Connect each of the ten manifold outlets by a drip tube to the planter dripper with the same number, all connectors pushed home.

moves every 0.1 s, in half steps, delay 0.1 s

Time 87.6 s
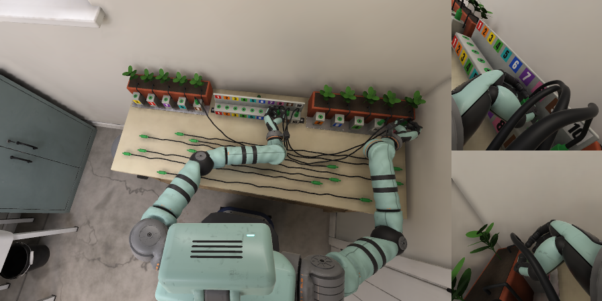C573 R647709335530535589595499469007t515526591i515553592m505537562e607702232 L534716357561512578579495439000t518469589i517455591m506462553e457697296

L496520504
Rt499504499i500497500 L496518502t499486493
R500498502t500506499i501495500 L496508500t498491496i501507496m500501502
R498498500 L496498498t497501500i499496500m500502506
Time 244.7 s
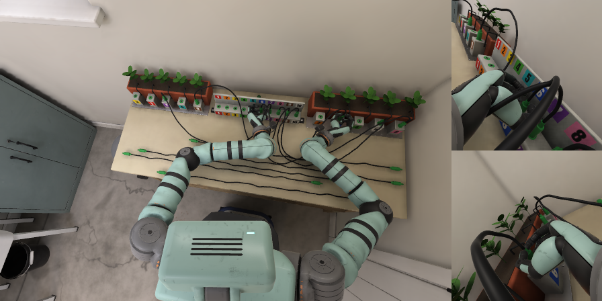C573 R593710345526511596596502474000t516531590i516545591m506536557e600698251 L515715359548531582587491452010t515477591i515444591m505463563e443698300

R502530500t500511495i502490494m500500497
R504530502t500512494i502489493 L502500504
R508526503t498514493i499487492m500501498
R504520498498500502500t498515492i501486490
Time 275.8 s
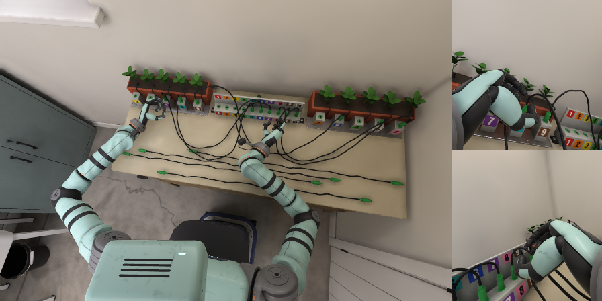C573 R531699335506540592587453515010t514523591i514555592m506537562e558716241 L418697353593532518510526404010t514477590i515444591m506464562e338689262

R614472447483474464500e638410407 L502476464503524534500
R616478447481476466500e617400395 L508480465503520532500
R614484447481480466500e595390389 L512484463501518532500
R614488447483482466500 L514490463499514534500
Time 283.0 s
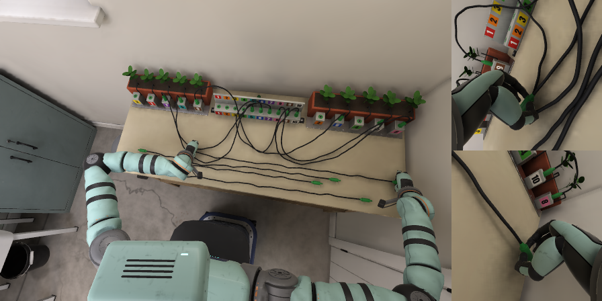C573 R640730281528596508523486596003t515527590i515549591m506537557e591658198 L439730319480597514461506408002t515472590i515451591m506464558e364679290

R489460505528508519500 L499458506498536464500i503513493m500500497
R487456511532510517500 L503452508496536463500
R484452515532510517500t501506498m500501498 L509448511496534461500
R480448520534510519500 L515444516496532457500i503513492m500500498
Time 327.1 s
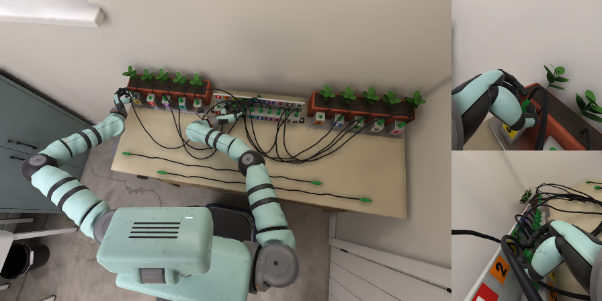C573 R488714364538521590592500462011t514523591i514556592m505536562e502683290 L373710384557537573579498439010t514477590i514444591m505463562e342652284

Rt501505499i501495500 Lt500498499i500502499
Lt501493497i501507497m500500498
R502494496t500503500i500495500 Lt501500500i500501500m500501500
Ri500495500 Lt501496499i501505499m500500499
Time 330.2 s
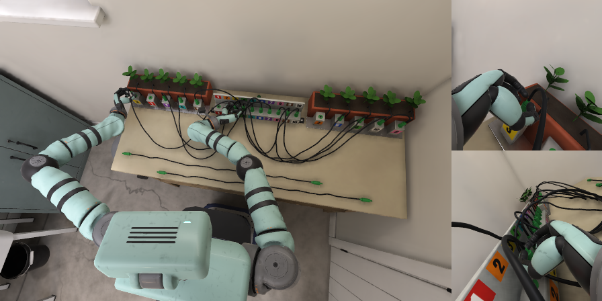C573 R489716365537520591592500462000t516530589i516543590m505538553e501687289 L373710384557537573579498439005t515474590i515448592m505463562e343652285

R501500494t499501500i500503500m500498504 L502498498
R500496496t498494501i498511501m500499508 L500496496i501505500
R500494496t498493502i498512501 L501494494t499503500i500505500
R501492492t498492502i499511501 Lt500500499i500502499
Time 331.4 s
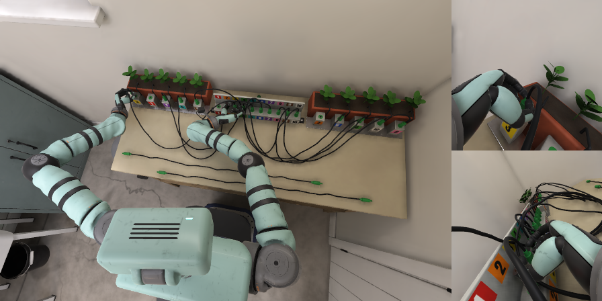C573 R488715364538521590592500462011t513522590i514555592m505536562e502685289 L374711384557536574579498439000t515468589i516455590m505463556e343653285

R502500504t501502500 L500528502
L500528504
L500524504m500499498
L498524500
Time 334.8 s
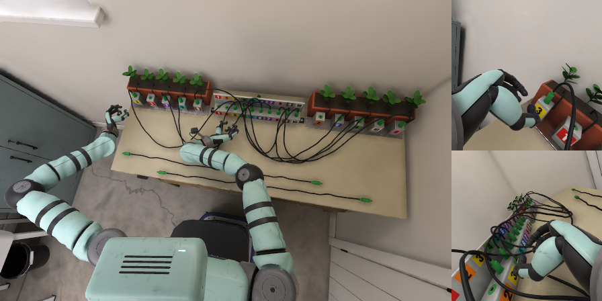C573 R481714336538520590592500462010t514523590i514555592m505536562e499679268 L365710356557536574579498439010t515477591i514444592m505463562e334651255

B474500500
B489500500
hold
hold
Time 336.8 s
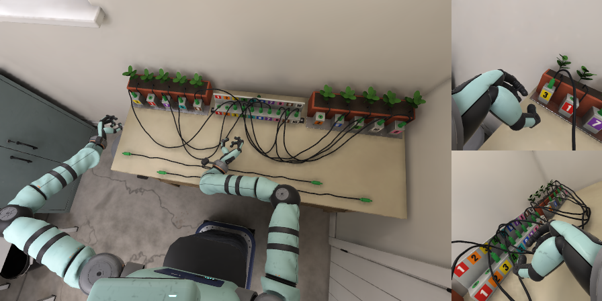C573 R485712325483520596598493519010t514523590i514555592m505536562e537681259 L363710347567551553561502421010t515477591i514444592m505463562e331650245

R546484480500448484500e615482451 L497490492494524520500
R553484477498450480500e610468441 L497494490494524520500
R559482474498452478500e605454432 L495494485494522521500
R565484470496452476500e596444425 L494492481496522524500
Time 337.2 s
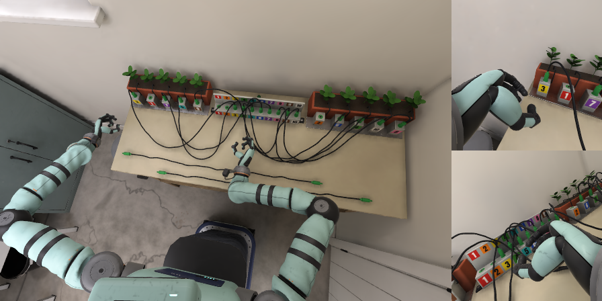C573 R494709321451526583582481554010t514523590i514555592m505536562e562674246 L362709345567563538546505411010t515477591i514444592m505463562e329653242

R572484467497454472500 L498492482495522526500
R578484464495456469500 L498494480495522528500
R584484462493460467500 L500496478495522528500
R591486459494462463500 L501496474497522530500
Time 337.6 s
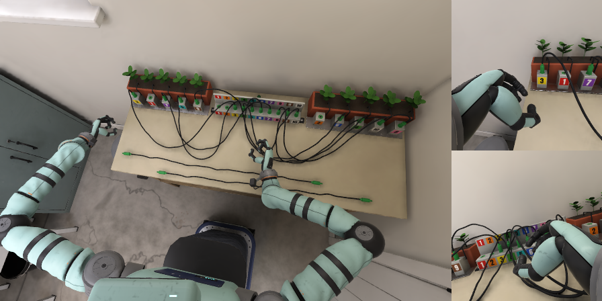C573 R507707314434539565558470576010t514523590i514555592m505536562e576664231 L361709342560576526531509405010t515477591i514444592m505463562e328653240

R595488455492464461500 L501498470497520534500
R597490451490468457500 L501500466496518536500
R597494451488472455500 L503500466496518536500
R589498457488480457500 L505502468497516534500
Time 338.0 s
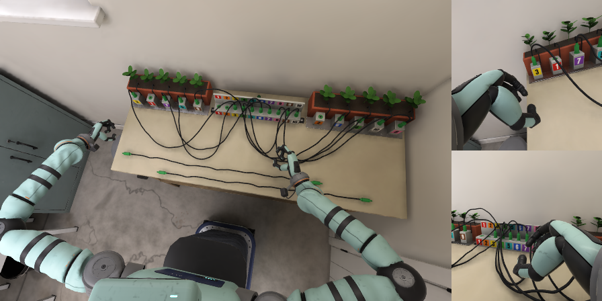C573 R527706303434562544525463590010t514523590i514555592m505536562e585653209 L360710335542589516513512402010t515477591i514444592m505463562e328649237

R578502462488486461500 L507506469497514532500
R574506461486488458500e505498448 L509508469497512532500e500496498
R572512459485490452500e500488460 L509510467497512534500e498496496
R566516460483496450500 L512510465498512536500
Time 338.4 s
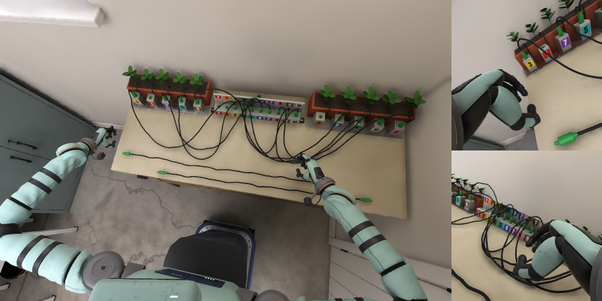C573 R548709292457586528500469595010t514523590i514555592m505536562e587649193 L361713327517598510498511401010t515477591i514444592m505463562e328647235

R560518464483502452500 L511512467498510536500
R550526467481506452500 L511518471497508534500
R539528474481512452500 L513518475497506534500
R528530481483518452500 L512520479499506532500
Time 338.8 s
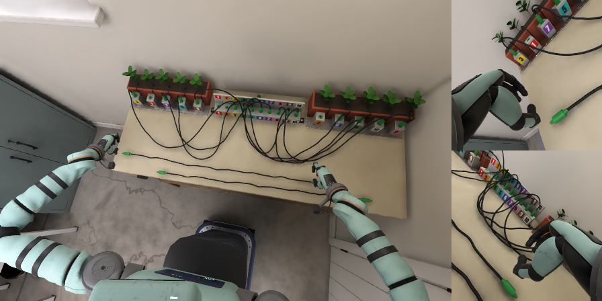C573 R561714284492599515493485599010t514523590i514555592m505536562e586646190 L362716321490599508489507401010t515477591i514444592m505463562e328647236

R519532486484522454500 L512522483499506530500
R511528491488526459500 L510522485499504526500
R503524494489526465500 L507520491500502520500
R498520496493520473500 L503516494501502514500
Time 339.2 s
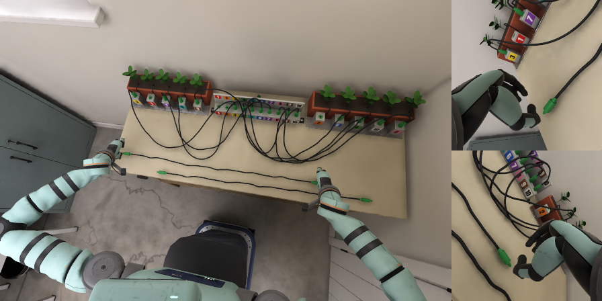C573 R567721281525597503508495600010t514523590i514555592m505536562e587651198 L364722318470595509484504401010t515477591i514444592m505463562e329651240

R498514498496516481500 L502510496501502510500
R498508498497510488500 L500504496501500506500
hold
L500498496
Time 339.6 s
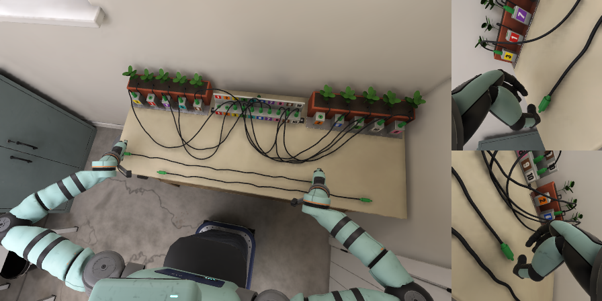C573 R567724281537593497517496598010t514523590i514555592m505536562e587653203 L364724317464593510483504402010t515477591i514444592m505463562e329652241

hold
L500498498
hold
R498498498
R496498500 L498500498
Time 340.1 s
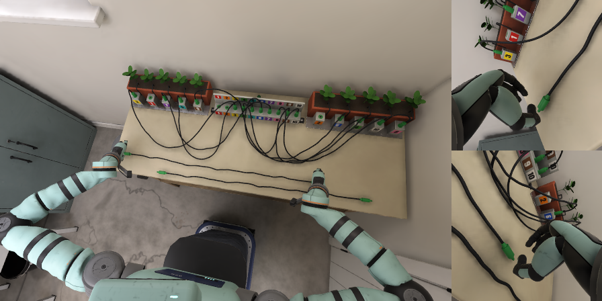C573 R567724281537593497517496598010t514523590i514555592m505536562e586654203 L364724317464593510483504402010t515477591i514444592m505463562e329653241

hold
hold
hold
R500518498 L500516500500496500500
R500538500 L500536502500494500500
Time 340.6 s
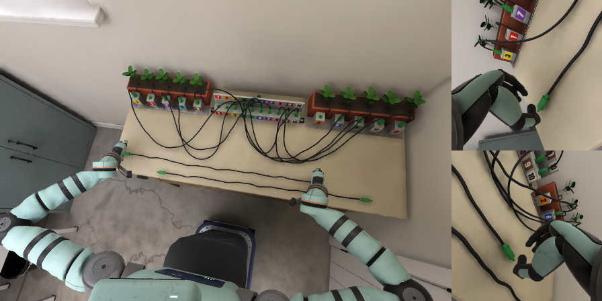C573 R567725281538593497517496598010t514523590i514555592m505536562e586655204 L364725317464593510484504401010t515477591i514444592m505463562e329654242

R500540500 L500538502
R500530498 L500528500
R500516498 L500514496500500500500
R500506498t500503500i500497500 L500506496t500497500i500503500
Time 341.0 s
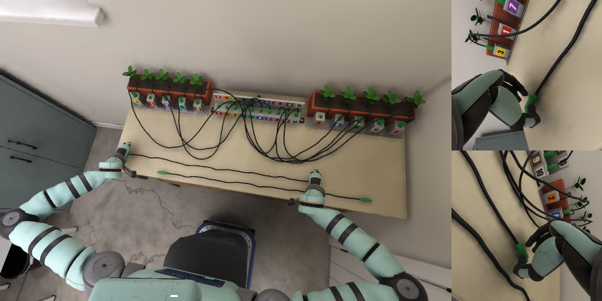C573 R567733282537593497517497598010t514523590i514555592m505536562e586659206 L364733318463593508486503401010t515477591i514444592m505463562e330658244

Rt500505500i500495500 Lt500495500i500505500
Li501505500
Ri501495500 Li501505500
Ri501495500 Li501505500
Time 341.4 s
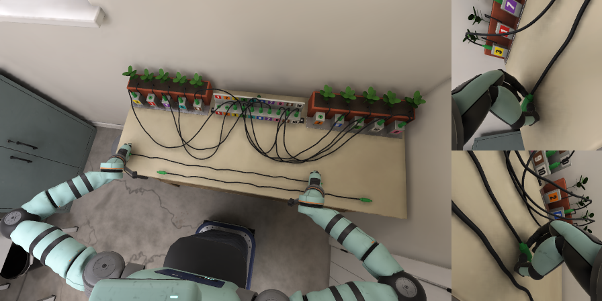C573 R567734282537593497517497598005t514526590i515552592m505536562e586659207 L364734318463593508486503401005t515473591i515448592m505463562e330658244

Rt500499499i500497498 Lt500501499i500503499
Rt501505497i501493496m500500498 Lt501495496i501507495m500500498
Rt501511494i502490493m500500497 Lt501490494i502511493m500500497
Rt501512494i502489494 Lt501488493i502511493
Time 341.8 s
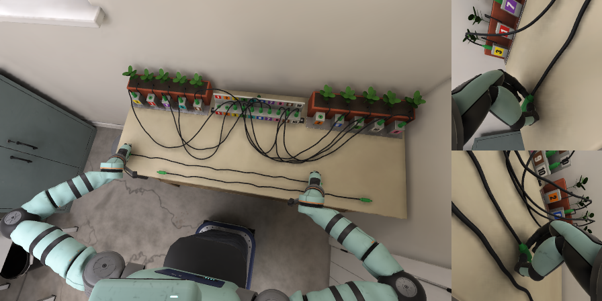C573 R567734282537593497517497598003t514527590i515549591m505536561e586659207 L364734318463593508486503401003t515473590i515451591m505463561e330658244

Rt502514494i503488493m500500497 Lt501487494i502512494m500500497
Rm500500497
Ri503487493 L500498498i502513493m500500497
R500498498m500500497
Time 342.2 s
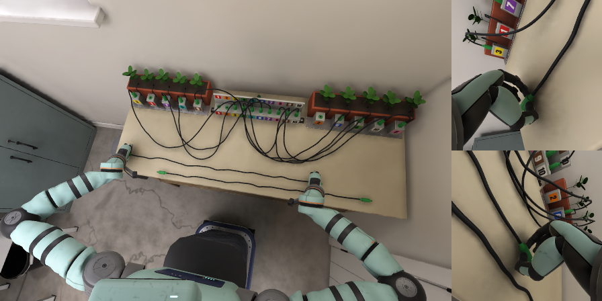C573 R567734282537593497517497598002t515528590i515549591m505536558e586659207 L364734318463593508486503401001t514472589i520452592m505463558e330658244

hold
R500498498500500502500 L500496498t504488494m500500498
R500492498499496510500t501513493i503487492m500500498 L500490498499506494500
R502482498500492518500 L500480500497512488500
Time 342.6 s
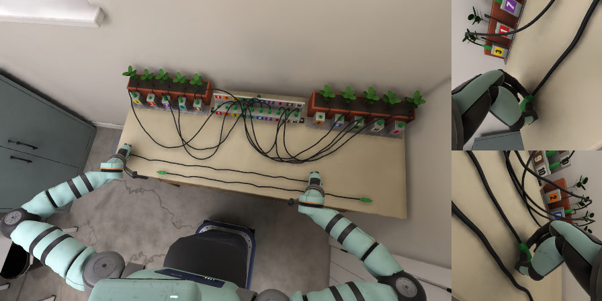C573 R566734282536593497517497599002t515527590i515549592m505536555e587658205 L364734318464593508485503401002t514472590i515451592m505463555e329657244

R504470502503488528500 L504468500498516480500m500499498
R503462506506484537500 L510458503497520472500
R505450515510486545500m500501499 L519446510500524464500
R506440525515488548500 L530436517502522456500
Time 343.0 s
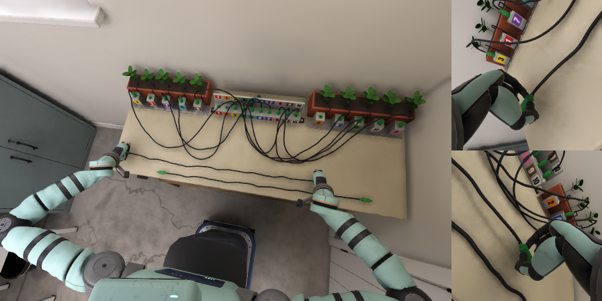C573 R566727283513599502508497600002t515527590i515549592m505536554e587651197 L366727319482598510473504404002t515472590i515451592m505462553e328651238

R505438533520492546500 L540434522505518452500
R504442537520498542500 L548436525507514452500
R506448539523502536500 L554442527507510454500
R506450539523506534500 L562446528507506454500
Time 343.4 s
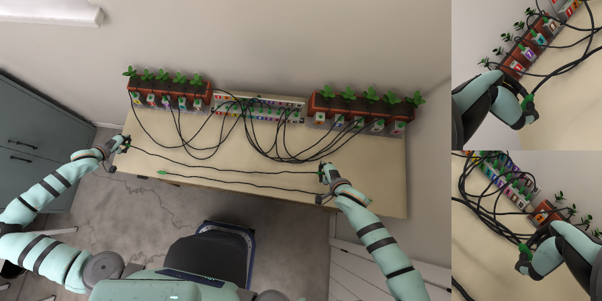C573 R566715291480597516506485599002t515528590i515549592m505537553e587649194 L377713324518597514465519408002t515472590i515451592m505462553e328648237

R506454541523508532500 L569450529507504452500
R506456545525510533500 L575454532507502452500
R507458549529514535500 L587456537507500448500
R509460551531518535500 L597460538507498446500
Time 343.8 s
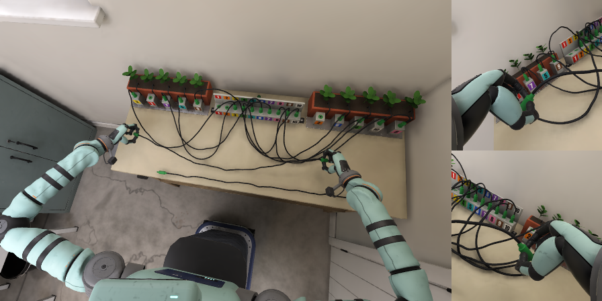C573 R567704302459584534518471594002t514528590i515549592m505537553e587653196 L394702332551584517472535411002t515472590i515451592m505462553e330656244

R513464554530522537500 L605466540505494446500
R513470554530524537500 L608472541503492446500
R513478554528526537500 L614480541503490446500
R513482552528528537500 L614488541501488448500e566588567
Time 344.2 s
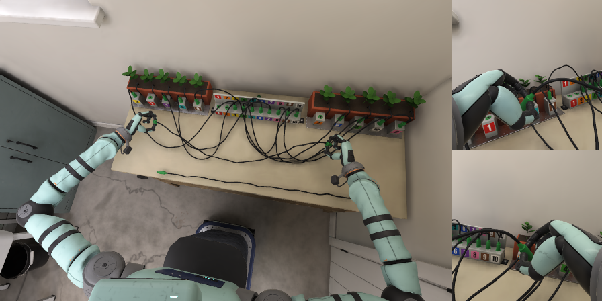C573 R570697315446561559543460581002t514528590i515549592m505537553e588668200 L417695342579557523493545411002t515472590i515451592m505462553e338671257

R511490549527532537500 L615498539499484452500e578588562
R511496547525534537500e482572538 L613506537496480455500e591586557
R510500545521536534500e478566542 L609510533492476459500
R508508541517540534500e475556546 L602516530490472461500
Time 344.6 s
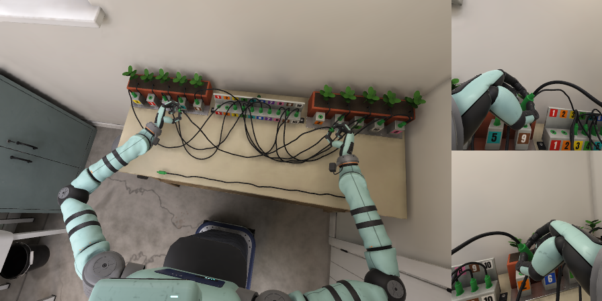C573 R574695327451533580571463559002t514528590i515549592m505537553e585682207 L442695352590527533520541411002t515472590i515451592m505462553e356688269

R507510535513544531500 L590520527487468467500
R503514530509546529500 L580524524485466472500
R501514526505546529500 L568524519482464478500
R498516524501548526500 L559524514479460484500
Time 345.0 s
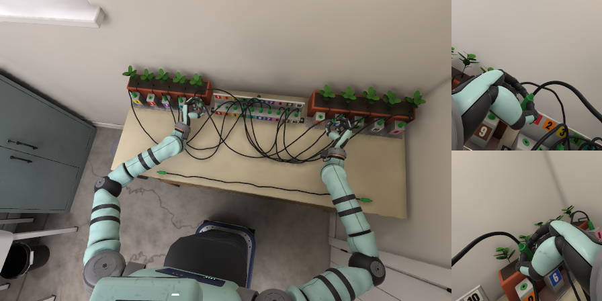C573 R577698335475517595593479529002t514528590i515549592m505537553e579690216 L461700359585511552549523416002t515472590i515451592m505462553e378698275

R496516522496548524500 L547522511477458490500
R494514518492548521500 L535520510475458493500t501486493i503514491
R493510513490544517500 L525516507476460496500
R491506511491538513500 L516510504480466500500
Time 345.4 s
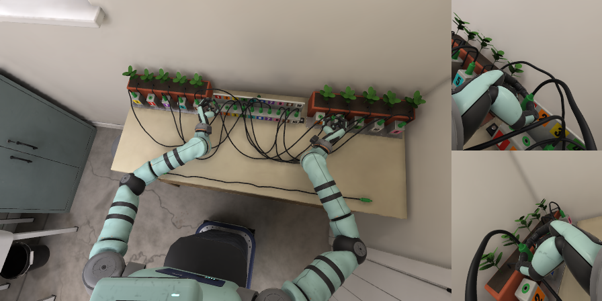C573 R579703340507519598600497494002t514528590i515549592m505537553e570694229 L470706363566517573574504433002t515472590i515451592m505462553e398699278

R491504507493530509500 L510504501484474502500
R493500505493520505500 L506502501488482501500
R496496502496510502500 L502498500494490501500
R496496500500504500500 L498496498
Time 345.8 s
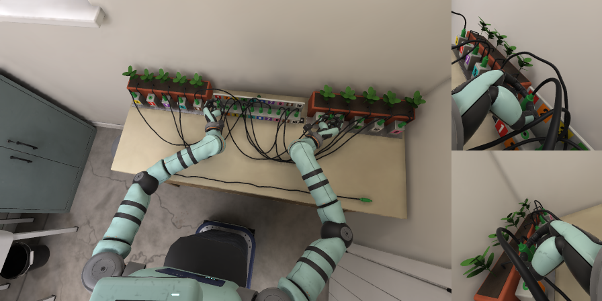C573 R579705341523526594597502475002t514528590i515549592m505537553e565694235 L471708364553525581584498446002t515472590i515451592m505462553e405697278

hold
R496494498500500500500
hold
hold
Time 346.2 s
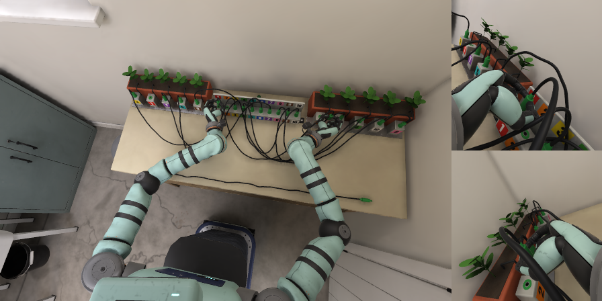C573 R579705341525526593596502474002t514528590i515549592m505537553e565693236 L471708364551527582585498447002t515472590i515451592m505462553e406697278

hold
hold
L496494498
R498494498
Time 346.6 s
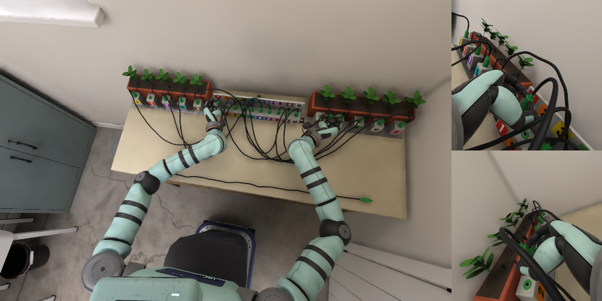C573 R579705341525526593596502474002t514528590i515549592m505537553e565693236 L471708364552526582585498447002t515472590i515451592m505462553e406697278

Rt502514493i503486491
hold
hold
hold
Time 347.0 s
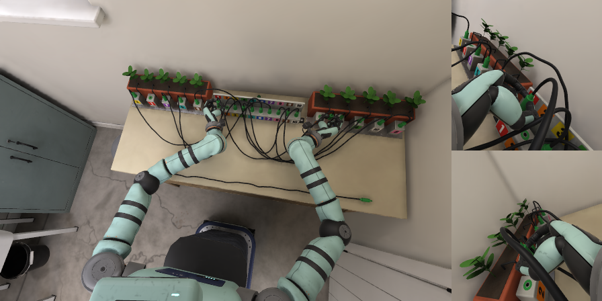C573 R579704341525526593596502474002t514528590i515549592m505537553e565693236 L471707364552526582585498447002t515472590i515451592m505462553e406697278

hold
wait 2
R489500509502502500500 L510502501502500498500
R482506520506506501500 L524510502
R480512524506506503500 L528516503504498498500
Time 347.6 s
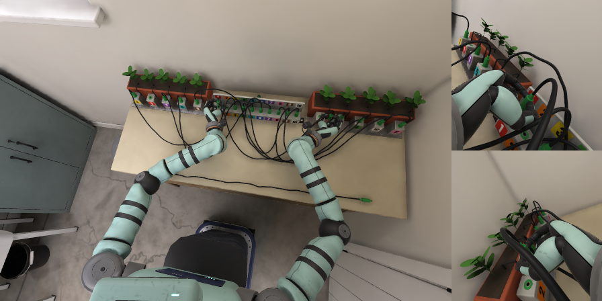C573 R578705343526525593596503472002t514528590i516549592m505537553e561694239 L473708364552525582585498447002t515472590i515451592m505462553e409697277

R482512522506506503500 L526518503
R486512515 L516516500502500498500
R489508507502502500500 L508512499
L502506496
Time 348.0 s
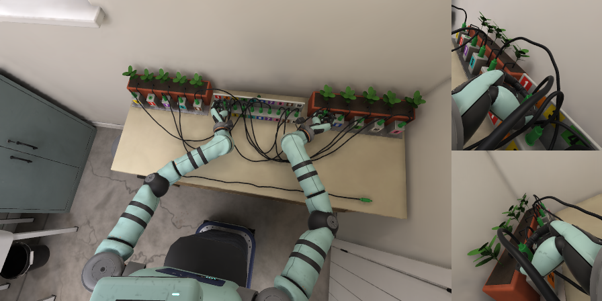C573 R575709348529522593595505469002t514528590i516549592m505537553e556696243 L478713365552523582585499447002t515472590i515451592m505462553e416698275

hold
R498496498
hold
hold
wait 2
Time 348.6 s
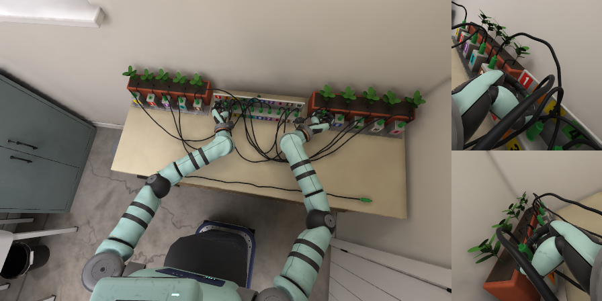C573 R575709348529522593595505469002t514528590i516549592m505537553e555696243 L479713365552523582585499447002t515472590i515451592m505462553e416698275

hold
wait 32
R498504498 L498500498
R498512498 L498502500
R498510500 L496502500
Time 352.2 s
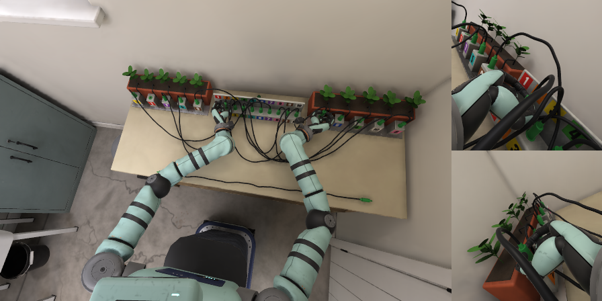C573 R575710348529522593595505469002t514528590i516549592m505537553e555696243 L479714365552523582585499447002t515472590i515451592m505462553e417698275

R498506498 L496502498
R498504498 L498504498
R498506498 L498506498
R498506498502500498500 L498506498
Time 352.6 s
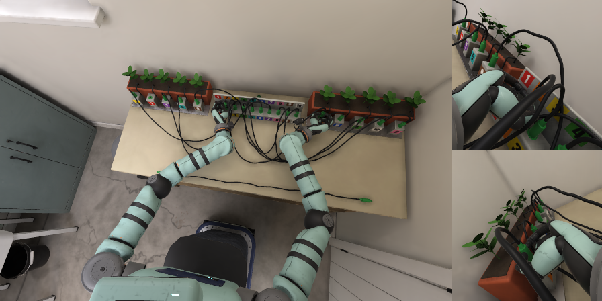C573 R575712348529522593595505469002t514528590i516549592m505537553e554697244 L479716366552523582585499447002t515472590i515451592m505462553e417698275

R498506500 L498506498500500502500
R498508500 L498506500
R498510500 L498508502
R498510500 L498508500
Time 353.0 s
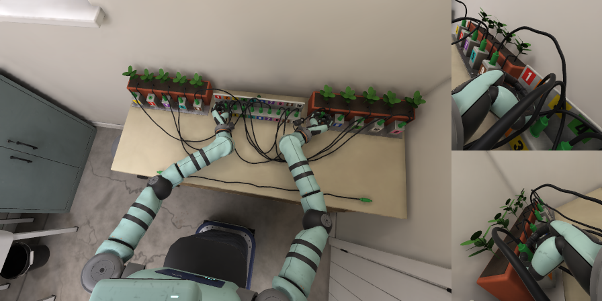C573 R575713348529520593595505469002t515528590i516549592m505537553e553698244 L479717366552523582585499447002t515472590i516451592m505462553e418699274

R498510500 L498508500
L498506500
hold
hold
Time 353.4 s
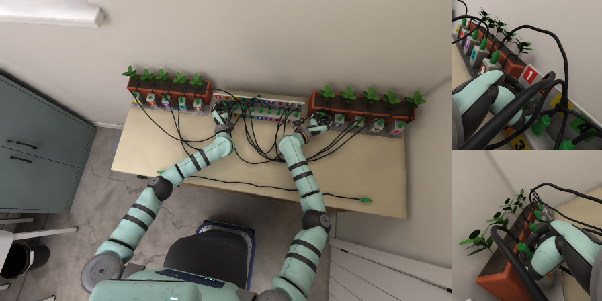C573 R575714348529521593595504469002t515528590i516549592m505537553e553698244 L478717365552523582585499447002t516472590i516451592m505462553e418699274

hold
R500508502
R500510502
hold
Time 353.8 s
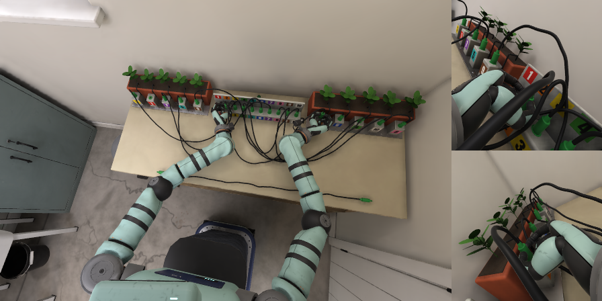C573 R575714348529521593595504469002t515528590i516549592m505537553e552698244 L478717365552523582585499447002t516472590i516451592m505462553e418699274

hold
R498502500t501512495i502488493e498494504 L498500500t500488494i502512493
R498498500t500505497i501495496m500499504 L498498500t499494497i501505496m500501504
Rt499498500i499504499m500501506 L498496500t498502500i499496499m500500505
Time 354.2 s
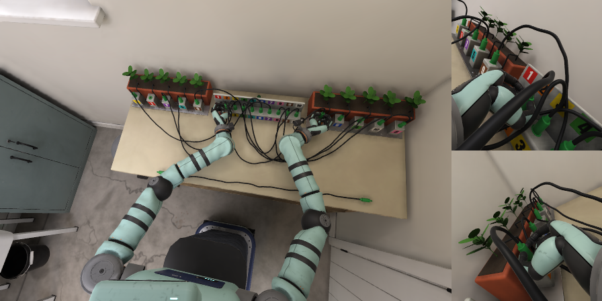C573 R575714348529521593595505469002t515528590i515549592m505537553e553697244 L478717365552524582585499447002t516472590i516451592m505462553e418699274

R498498498t499495501i499507500m500501507 Lt499505501i499493500m500502507
Rt499494501i498507500m500500505 Lt499506501i499493500m500501506
R498496498i499506501m500499504 Lt499505501m500500505
Rt500498500i499504500 Lt499503500i499498500
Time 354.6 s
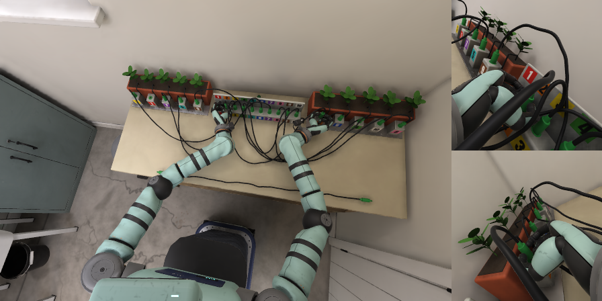C573 R575715348529521593595505469009t514524590i515554591m505538560e553697244 L478718366551524582585499447008t515476591i515446591m505464560e418699274

hold
Rt500501500
Li500501500
hold
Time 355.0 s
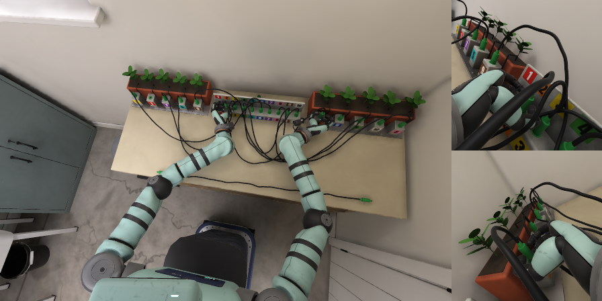C573 R575714348529521593595505469011t514523590i514558591m505537562e553697244 L478717366552524582585499447012t514479590i514444591m505463563e418699274

Ri500500501 Lt500499500
R498490498i500499501 L496492496
R498480498 L496484496
R498474498i500499500 L498480498t500499500
R500478498i500499500 L498482498e501488506
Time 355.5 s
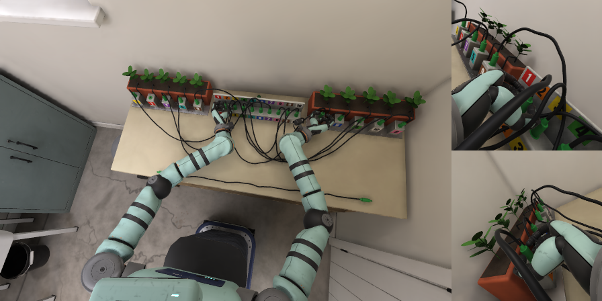C573 R575712348529521593595505469011t514523590i514557592m505537562e554696244 L478715366552524582585499447011t514478591i514444591m505463563e417698275

R500486498 L498488496
R498492498 Lt500499500
hold
hold
Rt500501500i500499499 Lt501495500i501505500
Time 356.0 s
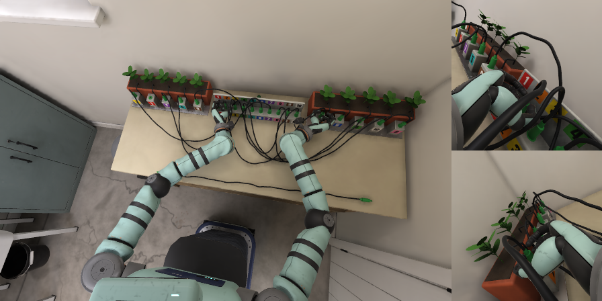C573 R575710349529521593595505469010t514523590i514556592m505537562e554696244 L479714365552524582585499447010t514477591i514444591m505463563e416697275

Rt501504499i501495498m500500499
Rt500501500i500497500m500500501
Rt500503499i500497499m499500500 Lt500498500i500505500
Rt501508497i502493497m500500498 Li500505500
